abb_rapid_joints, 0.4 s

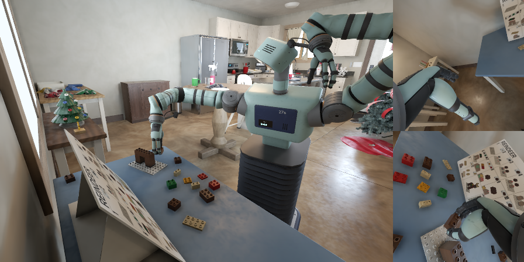R joints 64 92 -40 102 117 -72 17, 565 -358 844, -11 -7 -99, 85 51 -13, 26, tips 13 20 104, 20 59 105, 5 59 105. L joints 170 72 -82 123 -122 154 -129, 330 151 1136, 0 0 -100, -82 -57 0, 81, tips 13 10 103, 18 -89 104, 3 -90 105. Torso joints 104. Base. Camera 1060 188 1194, -77 -54 -34, -58 82 0
T_ROB_R: MoveAbsJ [64.0,91.7,-40.1,101.8,116.6,-72.1,17.1], vmax, fine, tool0;
T_ROB_R: g_MoveTo 26.1;
T_ROB_R: Set_thumb [12.9,20.2,104.4];
T_ROB_R: Set_index [20.3,59.0,104.9];
T_ROB_R: Set_middle [4.9,58.8,105.1];
T_ROB_L: MoveAbsJ [169.8,72.0,-81.7,123.5,-122.1,154.5,-128.6], vmax, fine, tool0;
T_ROB_L: g_MoveTo 80.6;
T_ROB_L: Set_thumb [12.7,10.3,103.3];
T_ROB_L: Set_index [17.8,-89.0,104.3];
T_ROB_L: Set_middle [3.4,-89.5,105.2];
Set_torso [103.6];
Set_base [0.0,0.0,0.0];

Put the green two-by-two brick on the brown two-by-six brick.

T_ROB_R: MoveAbsJ [60.2,98.0,-39.8,93.5,116.8,-68.7,21.2], vmax, fine, tool0;
T_ROB_R: g_MoveTo 11.2;
T_ROB_R: Set_thumb [15.6,46.0,95.4];
T_ROB_R: Set_index [18.9,46.5,101.3];
T_ROB_R: Set_middle [4.4,45.3,100.1];
